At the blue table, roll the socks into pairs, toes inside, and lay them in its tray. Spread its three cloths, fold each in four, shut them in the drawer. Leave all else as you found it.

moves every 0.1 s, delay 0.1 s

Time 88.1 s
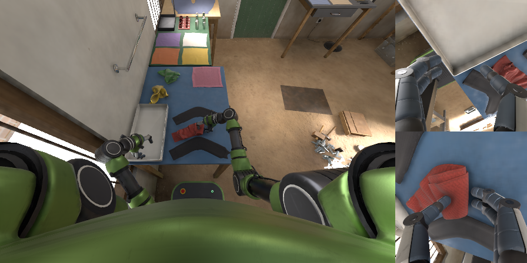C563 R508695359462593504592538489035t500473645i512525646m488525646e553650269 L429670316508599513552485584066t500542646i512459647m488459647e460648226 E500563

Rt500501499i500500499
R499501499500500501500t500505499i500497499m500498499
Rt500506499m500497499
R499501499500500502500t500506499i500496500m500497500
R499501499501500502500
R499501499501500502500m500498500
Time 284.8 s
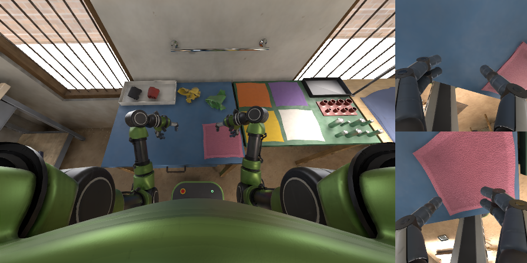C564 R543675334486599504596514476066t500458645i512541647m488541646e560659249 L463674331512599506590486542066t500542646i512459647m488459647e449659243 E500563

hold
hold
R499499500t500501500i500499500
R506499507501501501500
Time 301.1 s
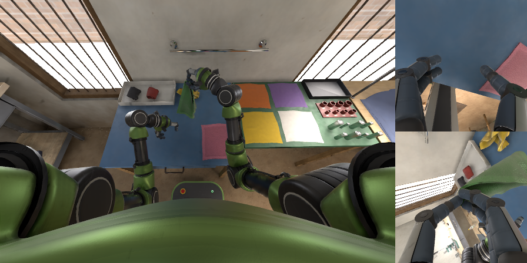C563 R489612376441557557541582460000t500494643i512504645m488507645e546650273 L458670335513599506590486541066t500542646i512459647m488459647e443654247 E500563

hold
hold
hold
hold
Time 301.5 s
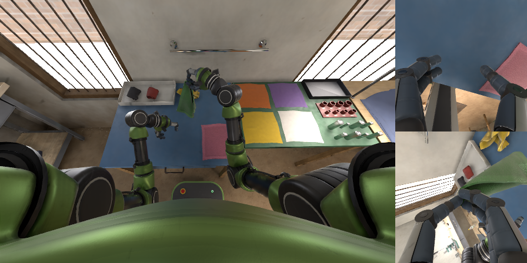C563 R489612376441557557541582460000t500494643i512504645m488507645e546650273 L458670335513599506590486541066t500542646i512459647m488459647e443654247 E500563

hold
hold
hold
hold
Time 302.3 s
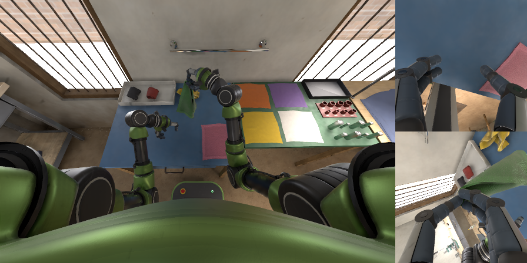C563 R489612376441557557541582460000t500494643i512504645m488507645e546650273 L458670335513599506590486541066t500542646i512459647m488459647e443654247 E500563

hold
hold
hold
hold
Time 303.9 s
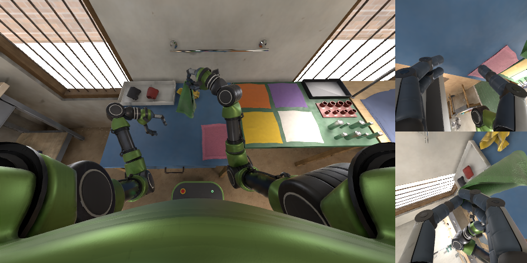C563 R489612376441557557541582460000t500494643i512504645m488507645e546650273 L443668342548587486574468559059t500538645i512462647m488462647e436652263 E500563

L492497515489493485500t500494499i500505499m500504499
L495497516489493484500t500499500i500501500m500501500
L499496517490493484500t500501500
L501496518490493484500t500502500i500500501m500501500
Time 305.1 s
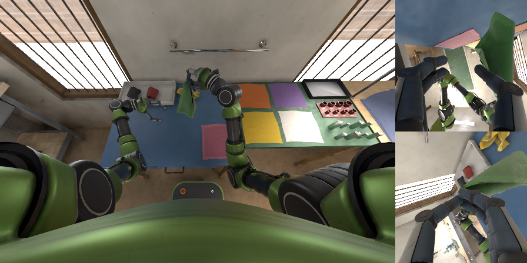C563 R489612375441557557541582460000t500494643i512504645m488507645e546650273 L446664365588541477538466586047t500532646i512468647m488468646e426645283 E500563

L513497524493495489500
L513497521494496491500
L510498513496497494500
hold
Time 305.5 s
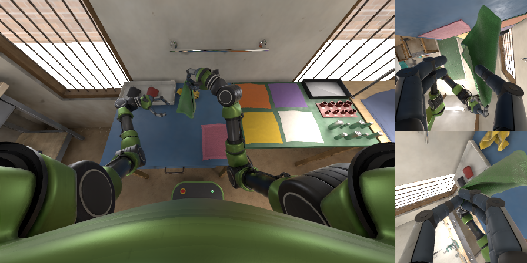C563 R489612375441557557541582460000t500494643i512504645m488507645e546650273 L450663373594527479529470591048t500533645i512468647m488468646e425642289 E500563

hold
R501499498
hold
hold
hold
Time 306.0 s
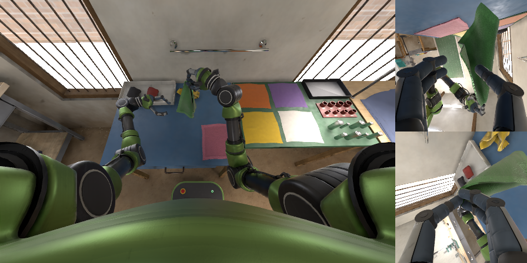C563 R489612375441557557541582460000t500494643i512504645m488507645e546650273 L451663374595525479528470591048t500533645i512468647m488468646e426642290 E500563

L501498500
L502498500
hold
hold
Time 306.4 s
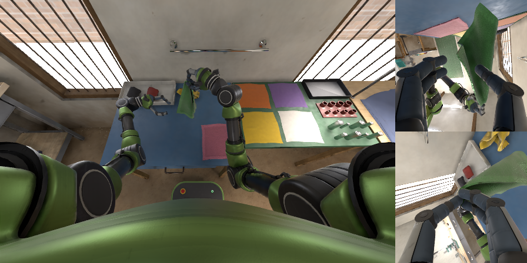C563 R489612375441557557541582460000t500494643i512504645m488507645e546650273 L451663374595525480528470591048t500533645i512468647m488468646e426641290 E500563

hold
hold
hold
hold
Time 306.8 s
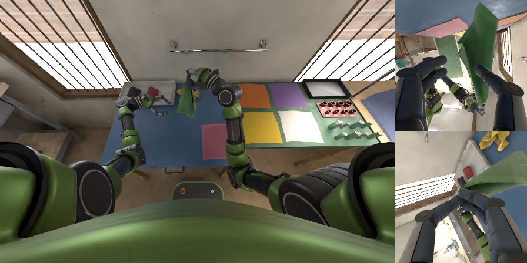C563 R489612375441557557541582460000t500494643i512504645m488507645e546650273 L451663374595525480528470591048t500533645i512468647m488468646e426641290 E500563

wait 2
L504500497500498500500t500498500i500502500m500502500
L508500495499495499500t500493499i500506499m500505499
L513501493499493498500t500496499i500504499m500503499
L515501492499492497500t500488497i500510498m500510498
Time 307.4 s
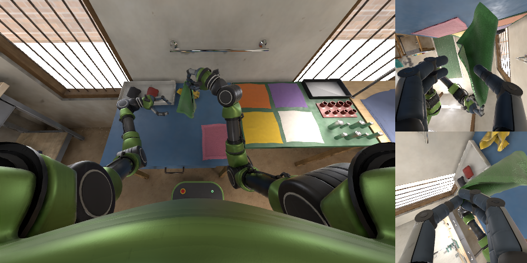C563 R489612375441557557541582460000t500494643i512504645m488507645e546650273 L453663374595525483525471592041t500529645i512471646m488471646e427643288 E500563

L517502492499492497500t500498500i500501500m500501500
L518503493499492497500t500492499i500506500m500506500
L520503495499494498500t500504502i500498501m500498501
L521503496t500502502i500500501m500500501
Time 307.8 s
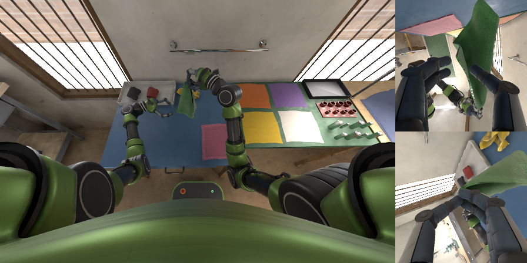C563 R489612375441557557541582460000t500494643i512504645m488507645e546650273 L459664372597521491515471595029t500522644i512476646m488476645e431647280 E500563

L521503497
L520503497i500499500m500499500
L518503498t500496499i500503500m500502500
L516502498t500499500i500501500m500501500
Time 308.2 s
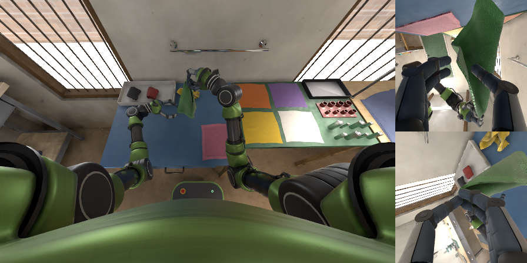C563 R489612375441557557541582460000t500494643i512504645m488507645e546650273 L466665371598521493513471595034t500525646i512475646m488475646e434649276 E500563

L511502498
hold
Lt500501500
hold
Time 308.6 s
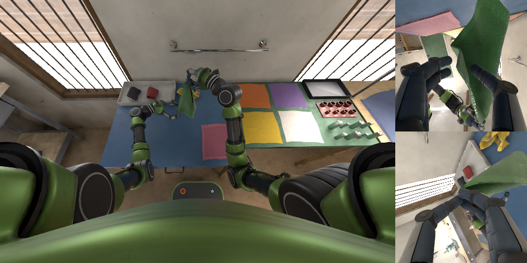C563 R489612375441557557541582460000t500494643i512504645m488507645e546650273 L469666371598521493513471595032t500525646i512476646m488476646e435649275 E500563

hold
Lt500495500i500505500m500504500
hold
Lt500495500m500504500
Lt500495500i500505500m500504500
Lt500495500i500505500m500504500
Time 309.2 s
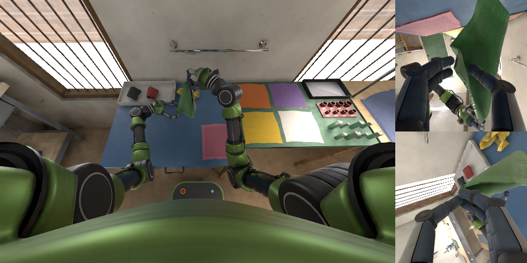C563 R489612375441557557541582460000t500494643i512504645m488507645e546650273 L469666371598521493513471595023t500520646i512481646m488479646e435649275 E500563

Lt500495500m500504500
Lt500495500i500505500m500504500
Lt500495500i500505500m500504500
Lt500495500i500505500m500504500
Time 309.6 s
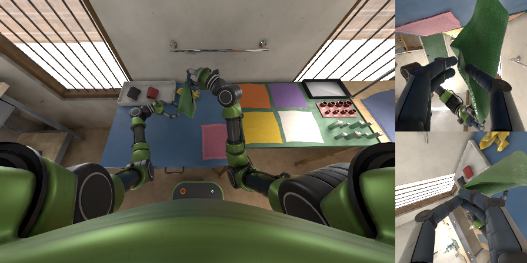C563 R489612375441557557541582460000t500494643i512504645m488507645e546650273 L469666371598521493513471595013t500514646i512486646m488484646e435649275 E500563

Lt500495500i500505500m500504500
Lt500495500i500505500m500504500
Lt500495500i500505500m500504500
Lt500494500i500505500m500504500
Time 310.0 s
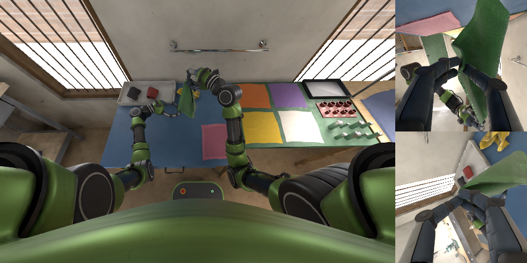C563 R489612375441557557541582460000t500494643i512504645m488507645e546650273 L469666371598521493513471595002t500509646i512491647m488488646e435649275 E500563

Lt500494499i500506499m500505500
Lt500497499i500507499m500505500
Li500504498m500506499
Lm500507499
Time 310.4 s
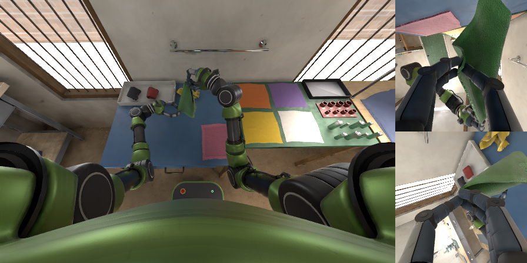C563 R489612375441557557541582460000t500494643i512504645m488507645e546650273 L469666371598521493513471595000t500508647i512492648m488490647e435649275 E500563

Lm500507499
Li500503499m500507499
Lt500495498i500503499m500504498
Lt500490495i500507497m500507496
Lt500485493i500510496m500510495
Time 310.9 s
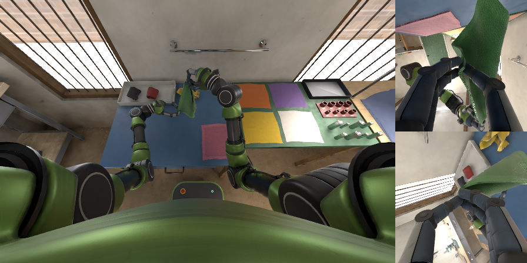C563 R489612375441557557541582460000t500494643i512504645m488507645e546650273 L469666371598521493513471595000t500508647i512493647m488493648e435649275 E500563

Lt500483491i500512494m500513494
hold
Lt500484492i500511495
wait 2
R504501499500499500500 L500496500502499502500
R507502499500498500500 L500492500504498504500
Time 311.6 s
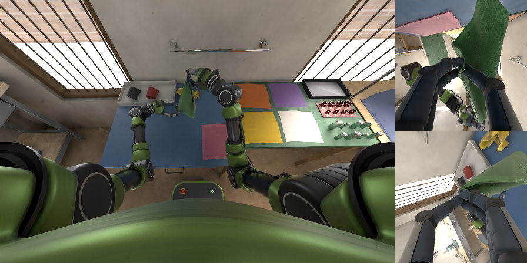C563 R489612375441557557541582460000t500494643i512504645m488507645e546650273 L469666371598521493513471595000t500507646i512495646m488493647e435649275 E500563

R509503499500497500500 L500489500505497506500
R510504499 L500488500506496507500
R511504500500497499500 L500487500507496508500
R512505500500497499500 L500487500507496509500
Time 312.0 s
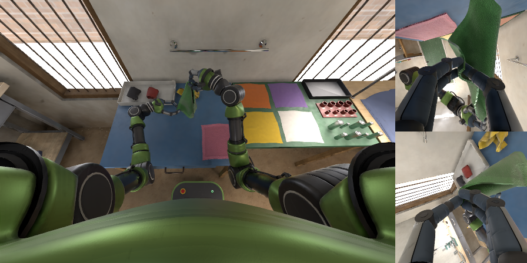C563 R491613375440558555543582461000t500494643i512504645m488507645e547650273 L469663371596528498511466593000t500507646i512495646m488493647e436650273 E500563

R513504500499497499500 L500486499508496509500
R513505499499496499500 L500485500508495509500
R514505499499496499500 L500484500509495510500
R514505499500496499500 L500484500509495510500
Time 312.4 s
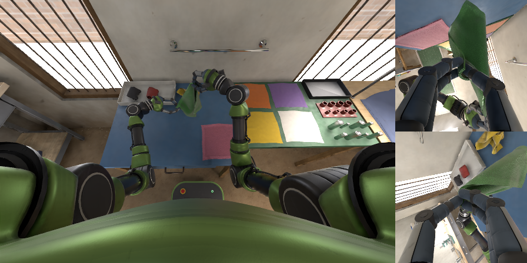C563 R496615375438559552545581463000t500494643i512504645m488507645e549650273 L468658372592538506511459591000t500507646i512495646m488493647e437651269 E500563

R515505500500496499500 L500483500509495510500
R515506500500496499500 L500483499509495510500
R515506500499496499500 L500483500509495511500
R515506500499496499500 L500483500510494511500
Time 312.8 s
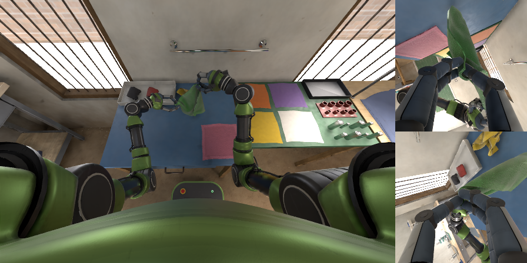C563 R501617376436560549548580465000t500494643i512504645m488507645e551650273 L468653372586548517511451586000t500507646i512495646m488493647e438652266 E500563

R515506500499496499500 L500483500510494511500
R516506500499496499500 L500483499510494511500
R516506499499496499500 L500482500510495511500
R516505499500496499500t500507497 L500482500510495511500
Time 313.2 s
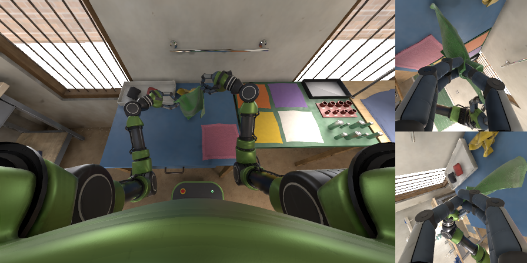C563 R506620376435561545551579466000t500494643i512503644m488507645e553650274 L468648373577557529512442581000t500507646i512495646m488493647e440653263 E500563

R515506500500496499500 L500483500510494511500
R515506500500495499500 L500483500509494511500
R515506500499496499500m500492497 L500483500509494511500
R515506500499496499500 L500483500509495511500
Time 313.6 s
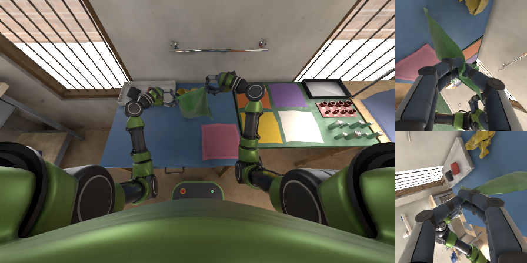C563 R511622376433562541553579469000t500495643i512503644m488507645e555649275 L467642374567562541515435574000t500507646i512495646m488493647e441653260 E500563

R514506499499496499500 L500484499509495511500
R514505500500496499500 L500485499509495511500
R514505499500496499500 L500485500509495510500
R513505500499496500500 L501485500509495510500
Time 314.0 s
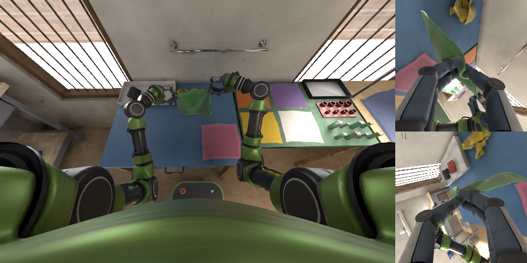C563 R516624376432563538556578470000t500495643i512503644m488507645e556649277 L467637374555566551520430568000t500507646i512495646m488493647e442653258 E500563

R512505500499496500500 L500486500508495509500
R512505500499497499500 L500487500508495509500
R511504499500497499500 L500488500508496508500
R511504499500497499500 L500488499507496508500
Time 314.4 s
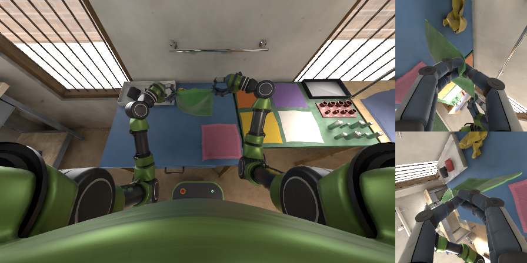C563 R520626376431564534557577472000t500495643i512503644m488507645e558648279 L467632375544566561524426562000t500507646i512496646m488494647e442654256 E500563

R510504500500497499500 L500489499506497507500
R509503500 L500490499506497507500
L500493499
R503501499500499500500
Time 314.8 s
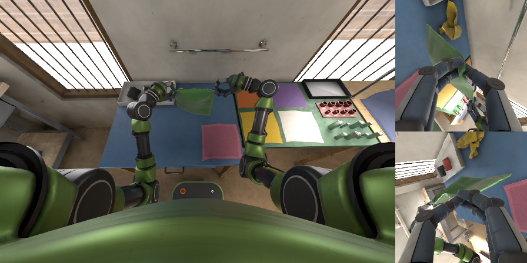C563 R524628377430564532559577474000t500495643i512503644m488507645e559648280 L467629375536564567529424558000t500507646i512496646m488494647e443654255 E500563

hold
hold
hold
hold
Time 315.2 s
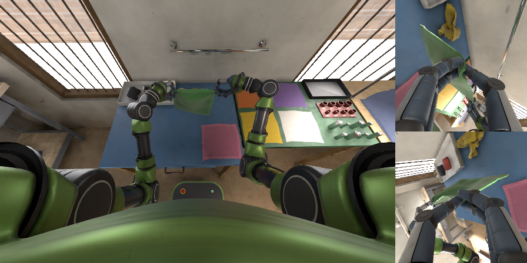C563 R524628377430564531559577474000t500495643i512503644m488507645e560647280 L467628375535564568529423557000t500507646i512496646m488494647e443654255 E500563

hold
hold
L499500499
hold
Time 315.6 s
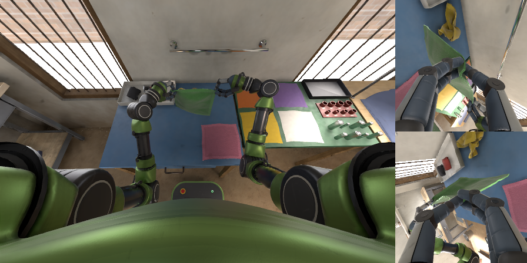C563 R524628377430564531559577474000t500495643i512503644m488507645e560647280 L467628375535564568529423557000t500507646i512496646m488494647e443654255 E500563

hold
hold
L500499499
hold
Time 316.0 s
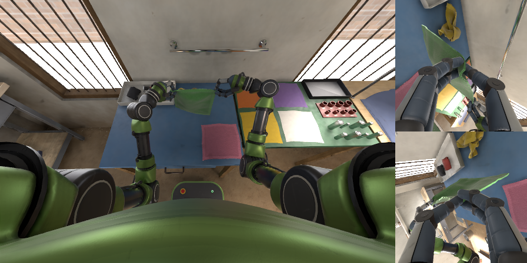C563 R524628377430564531559577474000t500495643i512503644m488507645e560647280 L466628375535564568529423557000t500507646i512496646m488494647e443654255 E500563

hold
hold
hold
hold
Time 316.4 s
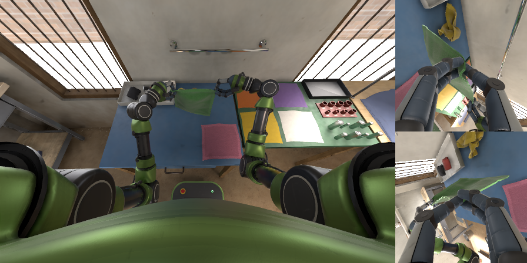C563 R524628377430564531559577474000t500495643i512503644m488507645e560647280 L466628375535564568529423557000t500507646i512496646m488494647e443654255 E500563

hold
hold
hold
hold
B498505501
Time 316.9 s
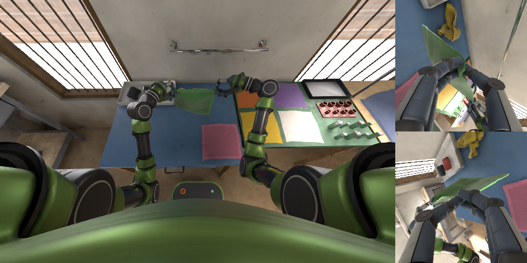C563 R524628377430564531559577474000t500495643i512503644m488507645e560647280 L466628375535564568529423557000t500507646i512496646m488494647e443654255 E500563

B493518502
B488533502
B483545503
B481551504
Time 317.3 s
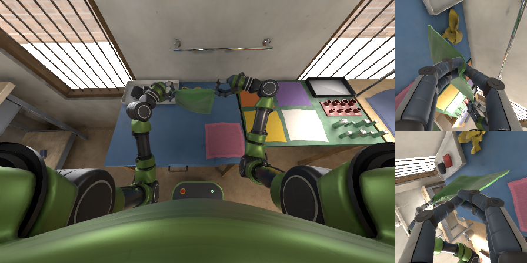C564 R522630373429564531559577475000t500495643i512503644m488507645e559649278 L464630372534564568529424558000t500507646i512496646m488494647e442656252 E500563

R496498498 B481551504
B483545504
Rt500507497 B486535503
B492521502
